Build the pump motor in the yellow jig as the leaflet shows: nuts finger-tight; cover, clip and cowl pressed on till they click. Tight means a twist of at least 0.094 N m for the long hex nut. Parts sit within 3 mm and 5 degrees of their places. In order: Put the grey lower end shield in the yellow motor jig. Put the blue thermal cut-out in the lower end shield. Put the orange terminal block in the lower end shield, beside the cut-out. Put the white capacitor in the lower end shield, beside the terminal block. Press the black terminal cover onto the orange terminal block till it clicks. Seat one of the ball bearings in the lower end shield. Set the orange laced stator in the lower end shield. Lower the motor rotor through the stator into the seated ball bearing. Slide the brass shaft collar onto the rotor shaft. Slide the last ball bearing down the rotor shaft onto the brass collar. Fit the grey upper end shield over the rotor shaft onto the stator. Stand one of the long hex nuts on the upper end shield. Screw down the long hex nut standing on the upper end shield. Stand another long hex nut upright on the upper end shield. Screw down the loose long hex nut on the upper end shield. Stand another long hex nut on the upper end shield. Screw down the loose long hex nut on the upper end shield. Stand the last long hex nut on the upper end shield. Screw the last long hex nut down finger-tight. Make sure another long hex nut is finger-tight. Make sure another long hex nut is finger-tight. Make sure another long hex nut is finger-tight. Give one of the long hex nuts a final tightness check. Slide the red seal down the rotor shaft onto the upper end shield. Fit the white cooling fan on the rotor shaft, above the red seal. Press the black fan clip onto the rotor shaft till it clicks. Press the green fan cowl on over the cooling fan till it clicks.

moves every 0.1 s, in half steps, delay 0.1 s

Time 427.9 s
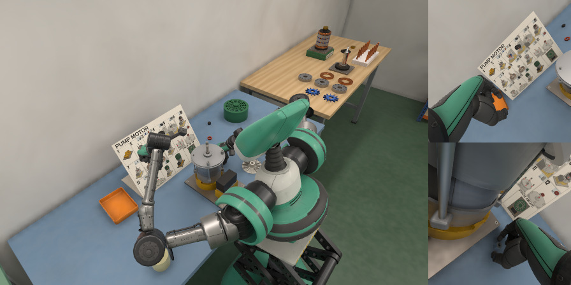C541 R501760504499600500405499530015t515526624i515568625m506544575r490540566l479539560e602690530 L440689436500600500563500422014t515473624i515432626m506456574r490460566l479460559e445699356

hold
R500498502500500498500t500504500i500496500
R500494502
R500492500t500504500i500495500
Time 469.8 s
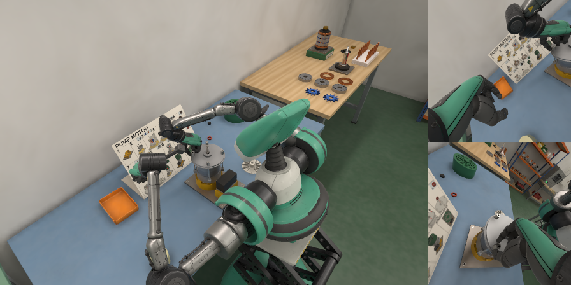C541 R471712473500600500589500546010t514530624i515564625m507545564r490542557l478541552e530654474 L442680404500600500563500422014t515473624i515432626m506456574r490460566l479460559e464689323

Rt500500501m500499507r500497504
Rm500500505r500498503l501499504
Rm499500505r500499503l500500502
hold
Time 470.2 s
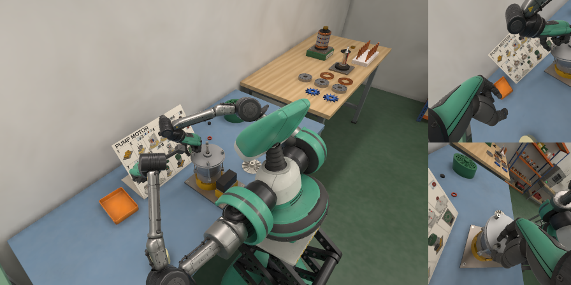C541 R471712473500600500589500546013t515527624i515566625m507543571r490539563l479539558e530654474 L442680404500600500563500422014t515473624i515432626m506456574r490460566l479460559e464689323

hold
R502500500500494500500m500500501r500501502
R502500500500486500500
R502500500500476500500e507496515
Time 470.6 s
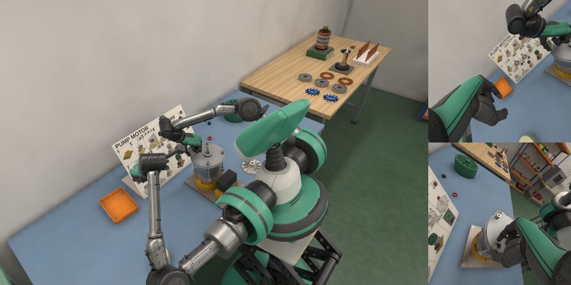C541 R471712473500600500588500548013t515527625i515566625m506543574r490540565l478539559e530654474 L442680404500600500563500422014t515473624i515432626m506456574r490460566l479460559e464689323

R500498500500470500500e508500523
R500500500500464500500e508500527
R500500500500462500500e512498526
R500500500500462500500e512498526
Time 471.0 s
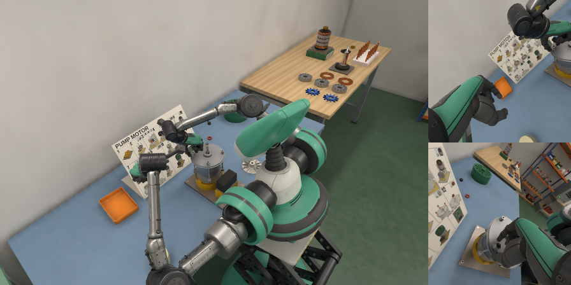C541 R471712473500600500575500567013t515527625i515566625m506543574r490540566l478540559e532653477 L442680404500600500563500422014t515473624i515432626m506456574r490460566l479460559e464689323

R502500500500462500500e511502531
R502498500500462500500e511504533
R500500500500462500500e511506533
R500500500500462500500e509510533
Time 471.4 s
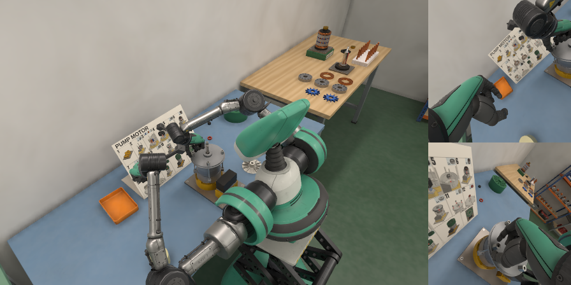C541 R471712473500600500554500584013t515527625i515566625m506543574r490540566l478540559e534653484 L442680404500600500562500422014t515473624i515432626m506456574r490460566l479460559e464689323

R500500500500462500500e512510535
R502500500500462500500
R500498500500462500500e520484513
R502498500500462500500e527472506
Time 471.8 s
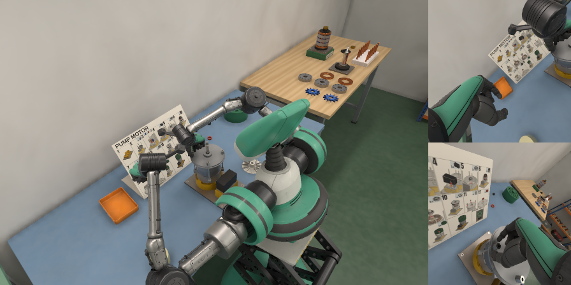C541 R471712473500600500529500596013t515527625i515566625m506543574r490540566l478540559e537655490 L442680404500600500563500422014t515473624i515432626m506456574r490460566l479460559e464689323

R502498498500462500500
R502500500500462500500
R500500500500462500500
R500500502500462502500
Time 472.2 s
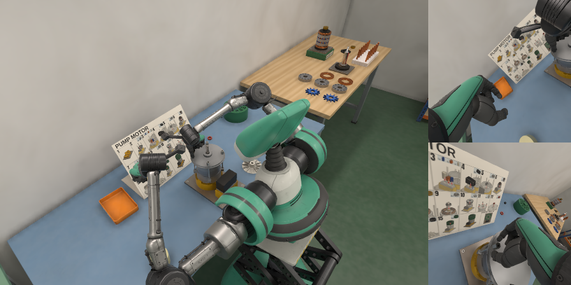C541 R471712473500600500502500600013t515527625i515566625m506543574r490540566l478540559e541651492 L442680404500600500562500422014t515473624i515432626m506456574r490460566l479460559e464689323

R500498500500462502500
R502498500498462500500
R502500500498462500500
R500500500500462500500
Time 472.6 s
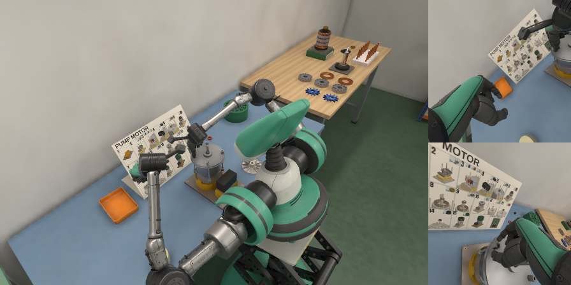C541 R471712473500600500475500597013t515527625i515566625m506543574r490540566l478540559e546650497 L442680404500600500562500422014t515473624i515432626m506456574r490460566l479460559e464689324

R500500500500462500500
R500498500500462500500
R502500500500462500500
R500500500500462500500
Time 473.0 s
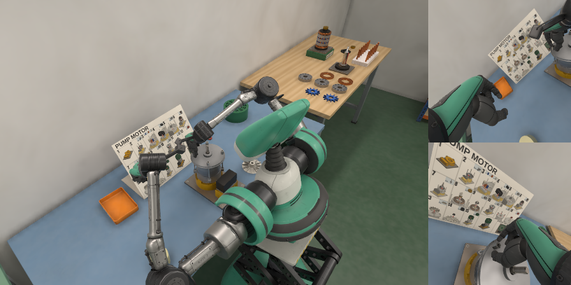C541 R471712473500600500450500586013t515527625i515566625m506543574r490540566l478540559e551651503 L442680404500600500563500422014t515473624i515432626m506456574r490460566l479460559e464689323

R500500500500462500500
R500500500500462500500
R502500500500462500500
R502498500498464500500
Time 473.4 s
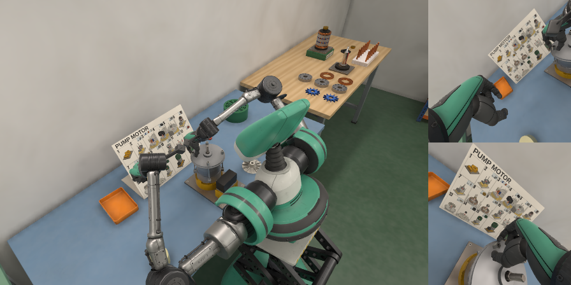C541 R471712473500600500428500569013t515527625i515566625m506543574r490540566l478540559e556653508 L442680404500600500563500422014t515473624i515432626m506456574r490460566l479460559e464689323

R500498500498468500500
R500500502500476500500
R500500500500482500500
hold
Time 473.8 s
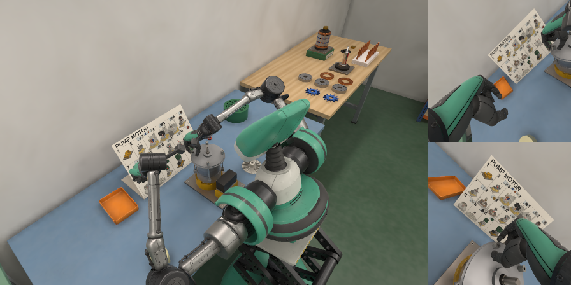C541 R471712473500600500415500553013t515527625i515566625m506543574r490540566l478540559e560656513 L442680404500600500563500422014t515473624i515432626m506456574r490460566l479460559e464689323

hold
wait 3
Rt500506500i500496500
hold
Ri500496500
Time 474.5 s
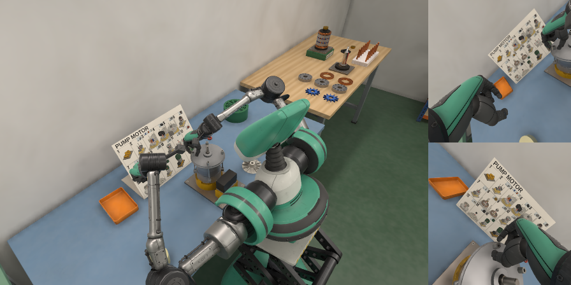C541 R471712473500600500414500551009t515530625i515565625m506543574r490540566l478540559e561657514 L442680404500600500563500422014t515473624i515432626m506456574r490460566l479460559e464689324

Rt500505500i500495500
Rt500505500
Rt500505500i500495500
Rt500500499
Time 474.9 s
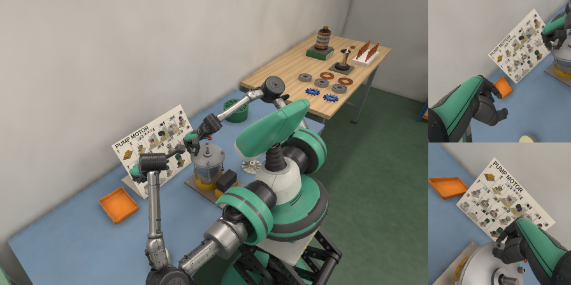C541 R471712473500600500414500551002t515534625i516560626m506543574r490540566l478540559e561657514 L442680404500600500562500422014t515473624i515432626m506456574r490460566l479460559e464689324

Rt502517494i503484494m500500499r500500499l501500499
Rt504532485i506470485m500500497r500500497l501500498
Rt506543476i509461475l501500497
Rm500500497r500500497
Rm500500497r500500497l501500498
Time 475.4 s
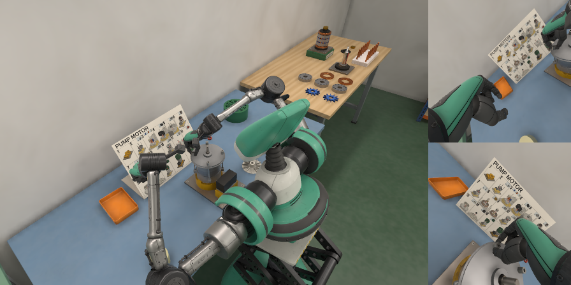C541 R471712473500600500414500551000t515536624i516557625m506543572r490540564l479540557e561657514 L442680404500600500563500422014t515473624i515432626m506456574r490460566l479460559e464689324

Rt507542476m500500497l501500498
Rm500500497r500500497l500500498
hold
R500500500500504500500m500500497r500501497l500500498
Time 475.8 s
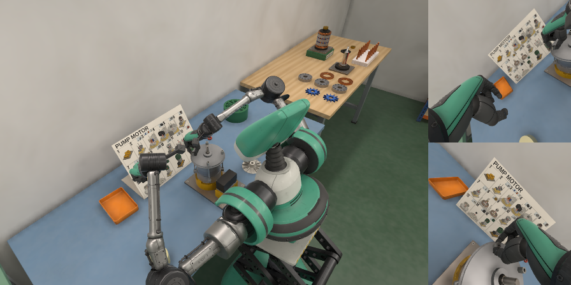C541 R471712473500600500414500551000t515536624i516557625m506544568r490540560l479540554e561657514 L442680404500600500563500422014t515473624i515432626m506456574r490460566l479460559e464689324

R500500500500514500500
R500498500500524500500
R500498500500526500500m500500497r500501498l500501498
R500498500500526500500
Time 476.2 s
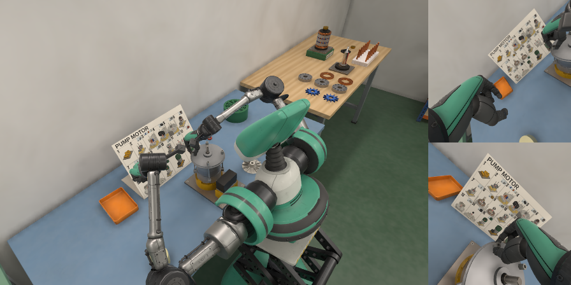C541 R471712473500600500420500560000t515536624i516557625m506544566r490541558l479540553e559656512 L442680404500600500563500422014t515473624i515432626m506456574r490460566l479460559e464689324

R500498500500526500500
R500498502500522500500m500501498r499502499l500501499
hold
hold
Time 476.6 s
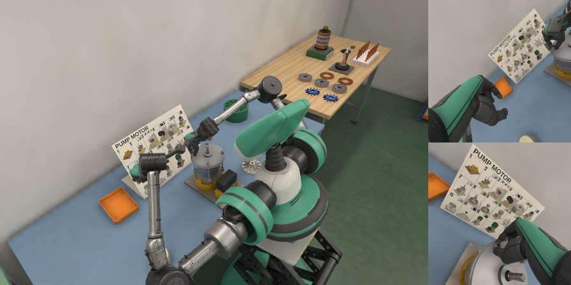C541 R471712473500600500431500572000t514536624i516557625m506544563r490542556l478541551e556654509 L442680404500600500563500422014t515473624i515432626m506456574r490460566l479460559e464689324

hold
R500498500500510500500
R500498500500520500500
R500498500500526500500
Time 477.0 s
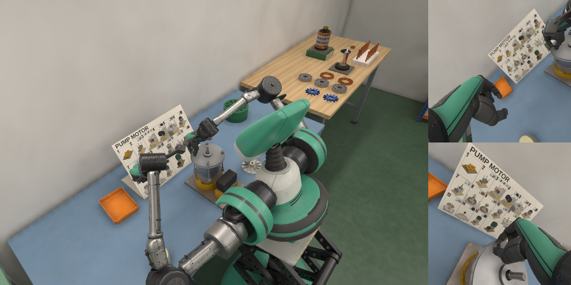C541 R471712473500600500435500576000t514536624i516557625m506545562r490543556l478542551e555654508 L442680404500600500563500422014t515473624i515432626m506456574r490460566l479460559e464689324

R500498500500526500500
R500498500502526500500
R500498502502524500500
R500498502500516500500
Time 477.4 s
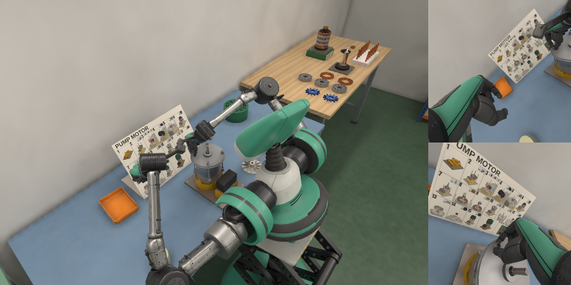C541 R471712473500600500449500586000t514536624i516557625m506545562r490543556l478542551e552653505 L442680404500600500563500422014t515473624i515432626m506456574r490460566l479460559e464689324

hold
hold
R500498500500510500500
R500498500500520500500
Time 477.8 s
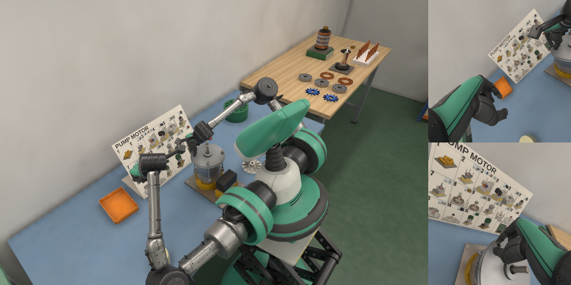C541 R471712473500600500454500589000t514536624i516557625m506545562r490543556l478542551e550652504 L442680404500600500562500422014t515473624i515432626m506456574r490460566l479460559e464689324

R500498500500526500500
R500498502500526500500
R500498502500526500500
R500498502500524500500
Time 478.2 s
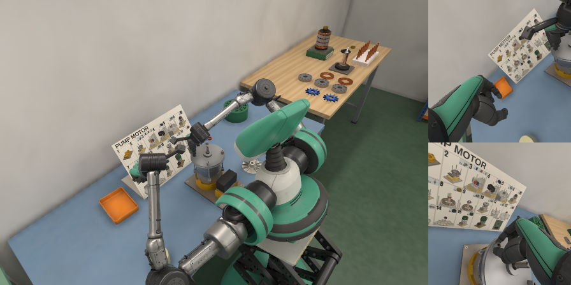C541 R471712473500600500471500596000t514536624i516557625m506545562r490543556l478542551e547652501 L442680404500600500563500422014t515473624i515432626m506456574r490460566l479460559e464689324

R500498502500516500500
hold
hold
R500498502500510500500t509542475
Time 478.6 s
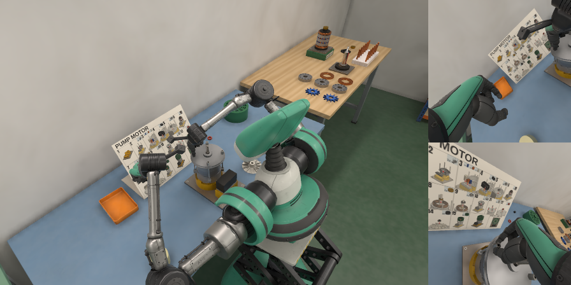C541 R471712473499600500480500598000t514536624i516557625m506545562r490543556l478542551e545652498 L442680404500600500562500422014t515473624i515432626m506456574r490460566l479460559e464689324

R500498502500520500500
R500498502500526498500e487496480
R500498502500526498500
R500498502500526500500
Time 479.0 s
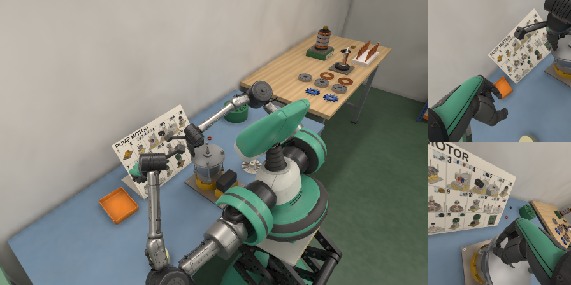C541 R471712473500600499494501600000t515536624i516557625m506545562r490543556l478542551e543652496 L442680404500600500563500422014t515473624i515432626m506456574r490460566l479460559e464689324

R500498502500524500500
R500498502500516500500
hold
hold
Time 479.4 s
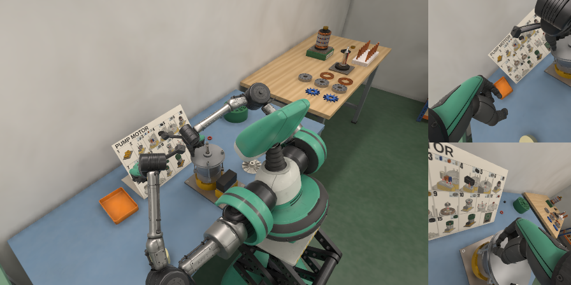C541 R471712473500600500508500600000t515536624i516557625m506545562r490543556l478542551e541652493 L442680404500600500563500422014t515473624i515432626m506456574r490460566l479460559e464689324

R500498502500510500500
R500498502500520500500
R498498502500526500500e489498480
R498498502500526500500e485504484
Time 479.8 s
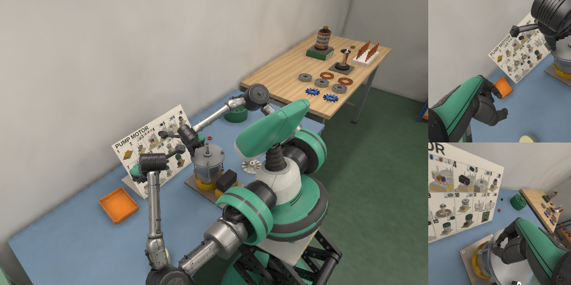C541 R471712473500600500517500599000t515536624i516557625m506545562r490543556l478542551e540653492 L442680404500600500563500422014t515473624i515432626m506456574r490460566l479460559e464689324

R500498502500526500500e481518495
R500498502500524500500e481528505
R500498502500516500500
hold
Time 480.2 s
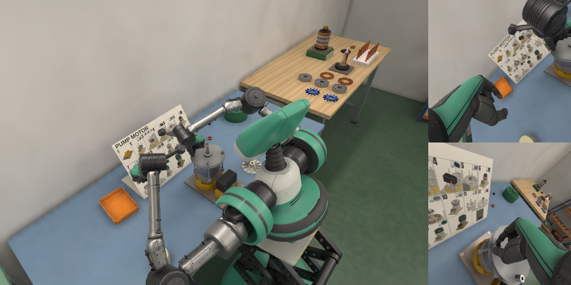C541 R471712473500600500534500594000t515536624i516557625m506545562r490543556l478542551e536656491 L442680404500600500563500422014t515473624i515432626m506456574r490460566l479460559e464689323

hold
R500498502500510500500e492512501
R500498502500520500500e489510494
R498498502500526500500e491500483
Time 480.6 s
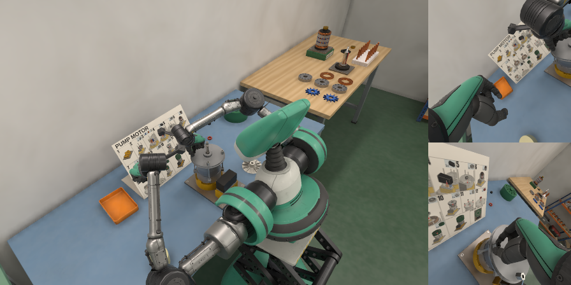C541 R471712473500600500539500592000t515536624i516557625m506545562r490543556l478542551e535657491 L442680404500600500563500422014t515473624i515432626m506456574r490460566l479460559e464689323

R500496502500526500500e495490479
R500496502500526500500e494490477
R500496502500524500500
R500498502500516500500e498496488
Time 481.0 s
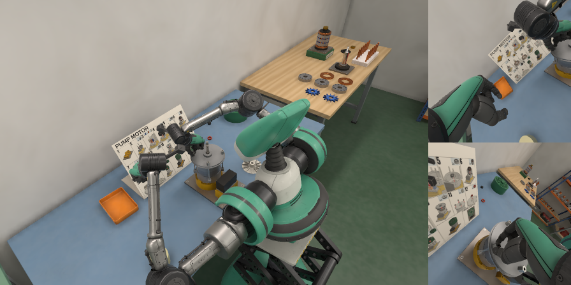C541 R471712473500600500555500583000t515536624i516557625m506545562r490543556l478542551e534656487 L442680404500600500562500422014t515473624i515432626m506456574r490460566l479460559e464689323

hold
hold
hold
R500496502500510500500e498496490
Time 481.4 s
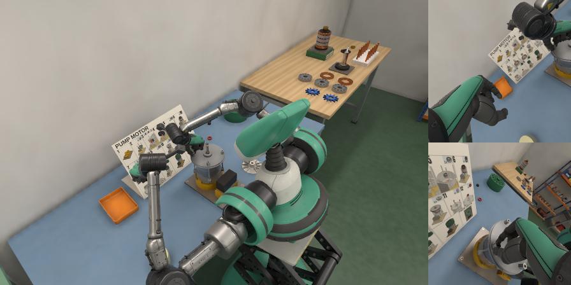C541 R471712473500600500559500580000t515536624i516557625m506545562r490543556l478542551e533656485 L442680404500600500563500422014t515473624i515432626m506456574r490460566l479460559e464689323

R500496502500520500500e497494482
R500496502500526500500e496492476
R500496502500526502500e495494481
R500496502500526502500e495494479
